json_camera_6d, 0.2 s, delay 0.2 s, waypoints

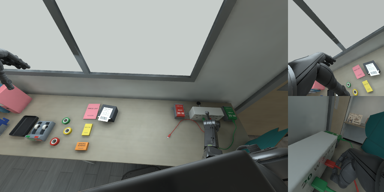R 511 204 830, 3 18 98, 100 5 -4, 0, tips 15 31 90, 15 48 91, 6 37 56, -8 35 49, -18 35 44. L -404 -66 345, 0 62 79, 21 77 -60, 81, tips 13 10 103, 18 -89 104, 3 -90 105, -11 -90 102, -24 -88 86. Base. Head -12 52. Camera 820, 0 -61 -79
{"right": {"position": [0.511, 0.204, 0.830], "rotation": [0.058, -0.982, 0.180, 0.998, 0.052, -0.037], "gripper": 0.000, "thumb": [0.015, 0.031, 0.090], "index": [0.015, 0.048, 0.091], "middle": [0.006, 0.037, 0.056], "ring": [-0.008, 0.035, 0.049], "little": [-0.018, 0.035, 0.044]}, "left": {"position": [-0.404, -0.066, 0.345], "rotation": [0.979, -0.163, 0.126, 0.206, 0.771, -0.602], "gripper": 0.081, "thumb": [0.013, 0.010, 0.103], "index": [0.018, -0.089, 0.104], "middle": [0.003, -0.090, 0.105], "ring": [-0.011, -0.090, 0.102], "little": [-0.024, -0.088, 0.086]}, "base": [0.000, 0.000, 0.000], "head": [-0.208, 0.908]}

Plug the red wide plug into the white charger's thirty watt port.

{"right": {"position": [0.509, 0.204, 0.830], "rotation": [0.057, -0.981, 0.185, 0.998, 0.050, -0.042], "gripper": 0.015, "thumb": [0.014, 0.021, 0.091], "index": [0.013, 0.060, 0.091], "middle": [0.005, 0.037, 0.063], "ring": [-0.008, 0.033, 0.056], "little": [-0.018, 0.034, 0.047]}, "left": {"position": [-0.405, -0.066, 0.346], "rotation": [0.978, -0.163, 0.126, 0.206, 0.771, -0.602], "gripper": 0.081, "thumb": [0.013, 0.010, 0.103], "index": [0.018, -0.089, 0.104], "middle": [0.003, -0.090, 0.105], "ring": [-0.011, -0.090, 0.102], "little": [-0.024, -0.088, 0.086]}, "base": [0.000, 0.000, -0.001], "head": [-0.210, 0.909]}
